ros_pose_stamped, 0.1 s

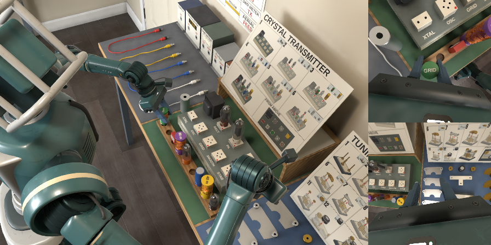R 519 -329 271, 53 14 -83, 26 -97 0, 48. L 434 167 65, 35 -35 -87, -71 -71 0, 31. Base. Camera 118 -671 1080, 27 59 -76, 91 -42 0
right_pose: {position: {x: 0.5194, y: -0.3286, z: 0.2715}, orientation: {x: -0.949, y: -0.125, z: -0.286, w: 0.039}}
right_gripper: {position: 0.0481}
left_pose: {position: {x: 0.4342, y: 0.1666, z: 0.0645}, orientation: {x: 0.894, y: -0.369, z: 0.235, w: 0.096}}
left_gripper: {position: 0.0312}
base: {forward: 0.0000, left: 0.0000, turn_left: 0.000}

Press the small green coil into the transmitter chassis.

right_pose: {position: {x: 0.5192, y: -0.3288, z: 0.2716}, orientation: {x: -0.949, y: -0.125, z: -0.286, w: 0.039}}
left_pose: {position: {x: 0.4343, y: 0.1666, z: 0.1056}, orientation: {x: 0.894, y: -0.369, z: 0.234, w: 0.096}}
left_gripper: {position: 0.0000}
base: {forward: 0.0000, left: 0.0002, turn_left: 0.000}
